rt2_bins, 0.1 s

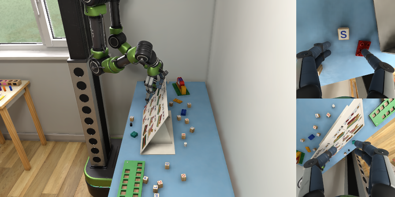R 355 -323 1087, 1 0 -100, -64 -77 -1, 43, tips 0 -31 145, 12 30 147, -12 30 147. L 302 61 765, 0 -2 -100, -47 -88 1, 77, tips 0 49 145, 12 -44 147, -12 -45 147. Base. Camera 418 -1391 1693, -8 85 -53, 100 8 -3

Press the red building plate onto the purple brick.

0 128 128 128 128 128 128 165 128 128 128 128 128 128 128 128 128 128 131 128 128 128 128 108 128 128 128 128 128 128 128 128 128 128 128 128
